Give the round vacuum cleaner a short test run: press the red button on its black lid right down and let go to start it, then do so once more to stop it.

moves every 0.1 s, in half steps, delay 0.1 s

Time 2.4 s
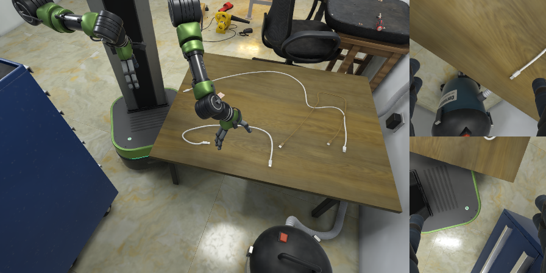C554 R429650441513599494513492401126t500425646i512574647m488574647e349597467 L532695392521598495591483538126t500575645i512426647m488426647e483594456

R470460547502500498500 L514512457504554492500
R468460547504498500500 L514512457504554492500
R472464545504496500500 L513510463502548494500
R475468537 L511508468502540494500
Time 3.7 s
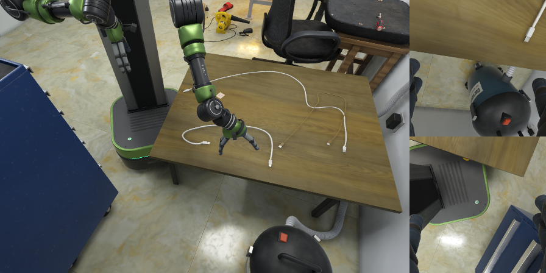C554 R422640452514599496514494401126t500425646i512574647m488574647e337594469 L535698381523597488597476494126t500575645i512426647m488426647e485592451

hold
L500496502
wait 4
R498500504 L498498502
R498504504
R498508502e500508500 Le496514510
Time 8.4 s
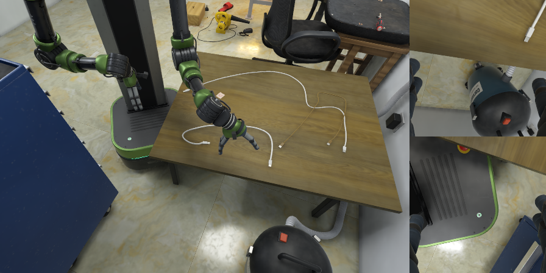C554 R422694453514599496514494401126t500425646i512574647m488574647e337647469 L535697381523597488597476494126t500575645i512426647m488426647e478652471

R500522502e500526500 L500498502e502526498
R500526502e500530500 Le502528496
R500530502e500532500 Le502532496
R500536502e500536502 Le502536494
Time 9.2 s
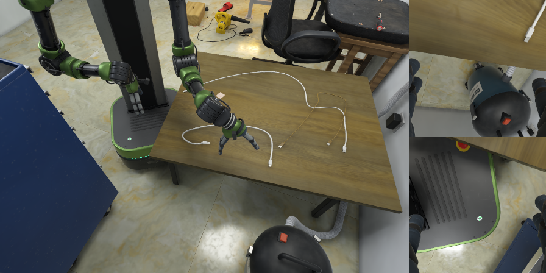C554 R422704453514599496514494401126t500425646i512574647m488574647e337657469 L535697381523597488597476494126t500575645i512426647m488426647e479661470

R500554502e500556500 Le504552488
R500558502e500556502 Le505554486
R498560500e500556502 Le505554484
R498560500e500556502 Le505554484
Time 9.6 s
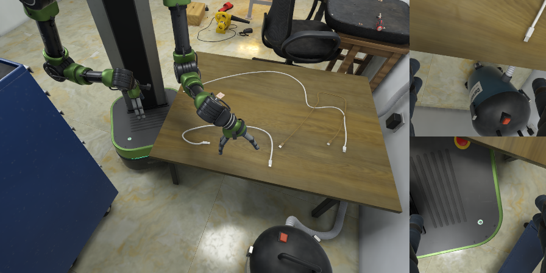C554 R422712453514599496514494401126t500425646i512574647m488574647e337665469 L535697381523597488597476494126t500575645i512426647m488426647e479669468

R498562500e500556502 Le505552482
R500562502e500556502 Le505552482
R500562502e500556500 Le507552480
R500560502e500556500 Le507552478
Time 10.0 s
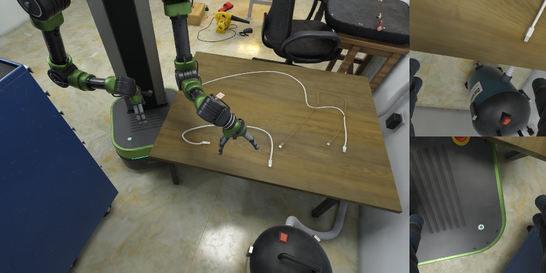C554 R422722453514599496514494401126t500425646i512574647m488574647e337674469 L535697381523597488597476494126t500575645i512426647m488426647e480677466

R500558500e500558502 Le507550478
R500556500e500556502 Le507550476
R500554500e500556502 Le509548476
R500552500e500556500 Le509548474
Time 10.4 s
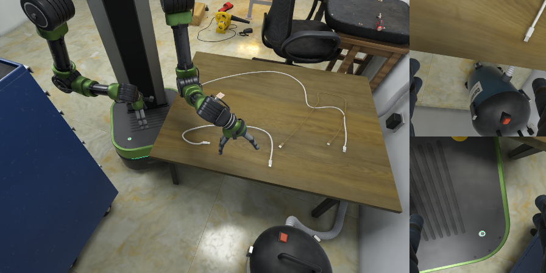C554 R422731453514599496514494401126t500425646i512574647m488574647e337683469 L535697381523597488597476494126t500575645i512426647m488426647e481686462

R500550500e500556500 Le509548474
R500548502e502556500 Le509546472
R500542502e502554500 Le509544472
R500538502e502548500 Le509538476
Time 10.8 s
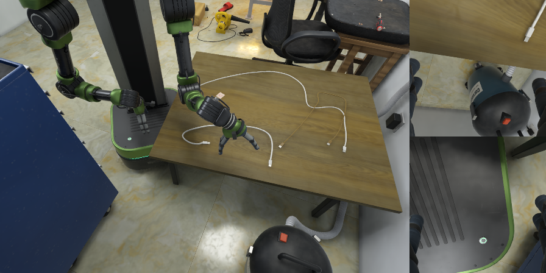C554 R422740453514599496514494401126t500425646i512574647m488574647e337692469 L535697381523597488597476494126t500575645i512426647m488426647e483693458

R500532500e500538502 L500500502e507530480
R500528500e500530502 Le505524484
R500524500e500524502
R500518500e500518502
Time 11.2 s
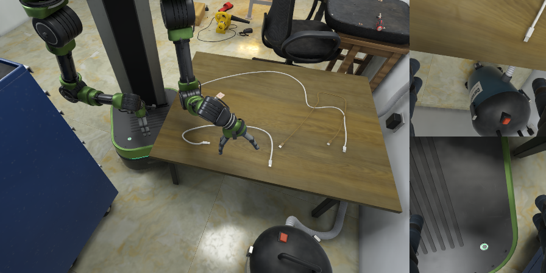C554 R422745453514599496514494401126t500425646i512574647m488574647e337699469 L535697381523597488597476494126t500575645i512426647m488426647e484698455

R498514502e500512502
hold
hold
hold
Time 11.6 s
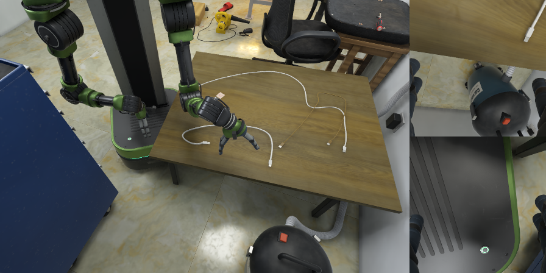C554 R422748453514599496514494401126t500425646i512574647m488574647e337701469 L535697381523597488597476494126t500575645i512426647m488426647e484700453

R500500500 L500502496
L509506478500508498500
L520512453502518498500
L535522421502530496500
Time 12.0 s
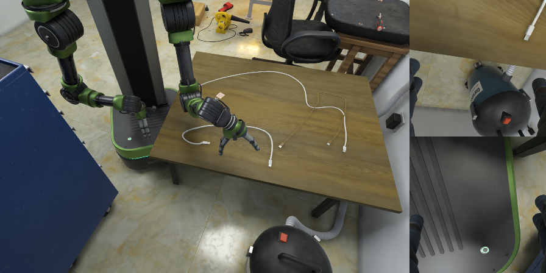C554 R422748453514599496514494401126t500425646i512574647m488574647e337701469 L536698379523596488597476492126t500575645i512426647m488426647e484700453

L546528394502538494500
L551532378502544494500
L555534370502548494500
L557534368502548492500
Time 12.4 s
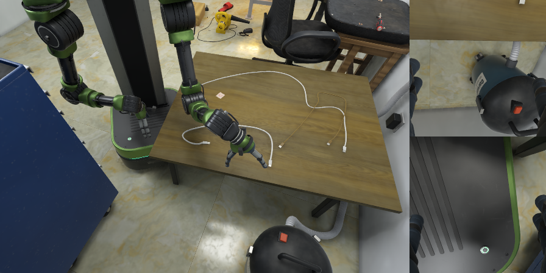C554 R422748453514599496514494401126t500425646i512574647m488574647e337701469 L543702363523596485593474473126t500575645i512426647m488426647e488697447

L557536366502550492500
L557536366500550492500
L559534366500550492500
L557534366500550492500
